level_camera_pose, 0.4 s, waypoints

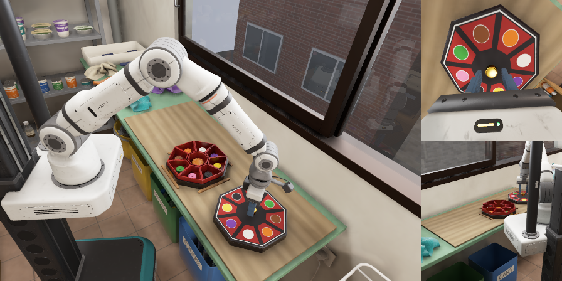R 185 707 575, 0 100 0, -40 0 -92, 44. Base. Camera 1601, 4 61 79, 100 -6 0
R546677394500600500460500408044 B500500500

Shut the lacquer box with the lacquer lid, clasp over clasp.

R546681394500600500460500408006
